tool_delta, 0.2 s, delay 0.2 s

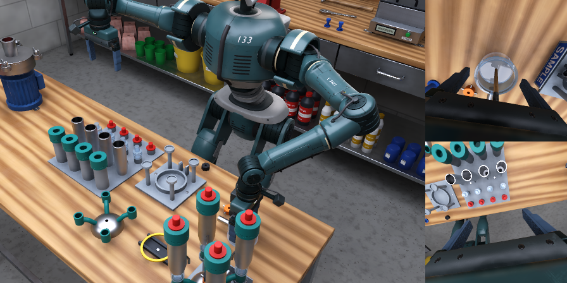R -333 630 1233, 0 100 0, -81 0 59, 110. L 125 898 780, 0 100 1, -55 1 -83, 110. Base. Camera 949, 2 61 79, 100 -4 0

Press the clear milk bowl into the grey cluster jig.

R500500500 L499500515500500500500
